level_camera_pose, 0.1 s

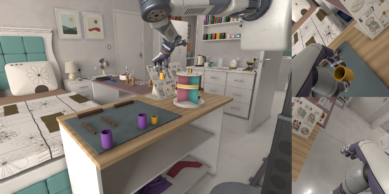R 728 -140 1246, 0 100 0, -51 0 86, 96, tips 15 -12 123, 21 106 124, 4 106 125, -13 107 122, -28 104 102. L 93 152 966, 1 100 1, 52 1 -86, 26, tips 15 -26 124, 24 -68 125, 6 -67 125, -10 -43 56, -22 -42 51. Base. Camera 403, -1 29 96, 100 3 0
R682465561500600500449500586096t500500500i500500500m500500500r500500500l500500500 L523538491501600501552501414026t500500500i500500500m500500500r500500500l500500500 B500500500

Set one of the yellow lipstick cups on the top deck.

L534534502501600502544501410011t502489498i499508498m500504499l501501500
